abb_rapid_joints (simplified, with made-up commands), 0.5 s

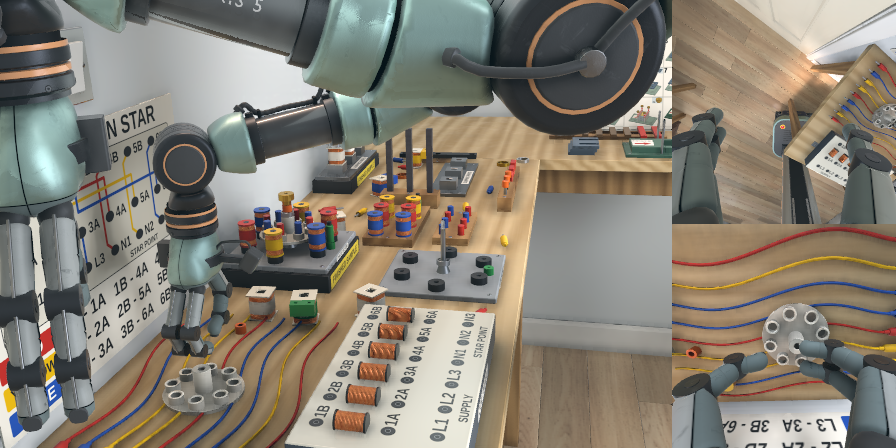R joints 17 3 64 3 -82 -62, 505 -267 858, 0 0 -100, 48 87 0, 31, tips 0 -25 130, 12 23 131, -12 23 131. L joints 39 -14 69 -11 -109 95, 599 130 1081, 0 0 -100, 0 -100 0, 126, tips 0 75 145, 12 -74 147, -12 -74 147. Torso joints 915. Base. Camera 528 578 1288, -21 -92 -32, -97 24 -5
T_ROB_R: MoveAbsJ [17.4,3.4,64.5,3.2,-81.8,-62.5], v10, fine, tool0;
T_ROB_R: g_MoveTo 30.5;
T_ROB_R: Set_thumb [0.0,-24.7,129.6];
T_ROB_R: Set_index [11.5,22.8,130.6];
T_ROB_R: Set_middle [-11.5,23.2,131.0];
T_ROB_L: MoveAbsJ [39.2,-13.6,69.4,-11.1,-109.0,95.1], v10, fine, tool0;
T_ROB_L: g_MoveTo 126.1;
T_ROB_L: Set_thumb [0.0,75.1,145.4];
T_ROB_L: Set_index [11.5,-74.1,146.5];
T_ROB_L: Set_middle [-11.5,-74.1,146.5];
Set_torso [915.1];
Set_base [0.0,0.0,0.0];

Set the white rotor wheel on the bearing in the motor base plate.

T_ROB_R: MoveAbsJ [21.8,1.8,55.0,1.5,-76.7,-61.0], v80, fine, tool0;
T_ROB_R: Set_thumb [0.0,-24.6,129.6];
T_ROB_R: Set_index [11.5,22.5,130.9];
T_ROB_R: Set_middle [-11.5,23.4,131.1];
T_ROB_L: MoveAbsJ [39.1,-13.6,69.5,-11.1,-109.1,95.1], v10, fine, tool0;
Set_base [0.0,0.1,0.0];
